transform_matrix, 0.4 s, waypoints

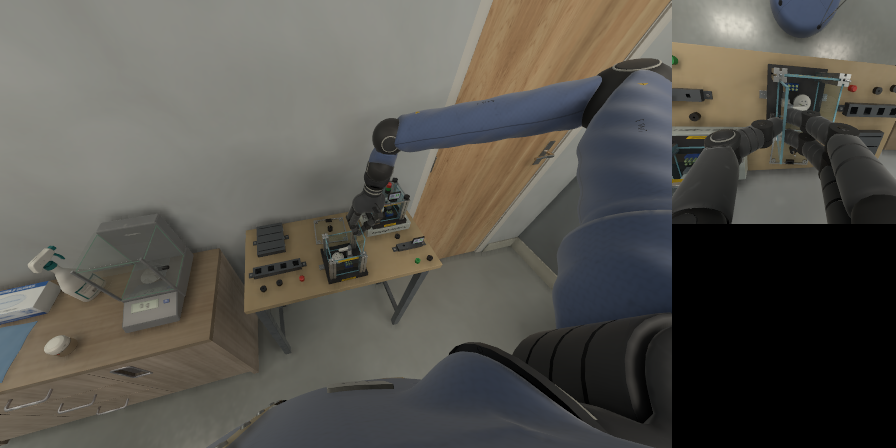R 641 -249 217, 2 13 -99, -1 99 13, 0, tips 0 -12 176, 15 8 177, -15 8 177. Base. Head -14 48. Camera 133 -27 856, 65 -16 -75, -25 -97 0
matrix: -1.000 -0.011 0.022 0.641 -0.008 0.991 0.134 -0.249 -0.024 0.133 -0.991 0.217; gripper: 0.000; thumb: 0.000 -0.012 0.176; index: 0.015 0.008 0.177; middle: -0.015 0.008 0.177
base: 0.000 0.000 0.000
head: -0.250 0.838

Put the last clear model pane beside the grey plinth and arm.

matrix: -1.000 -0.010 0.024 0.641 -0.007 0.991 0.134 -0.249 -0.025 0.133 -0.991 0.154; thumb: 0.000 0.005 0.167; index: 0.015 -0.002 0.172; middle: -0.015 -0.004 0.172
head: -0.249 0.838
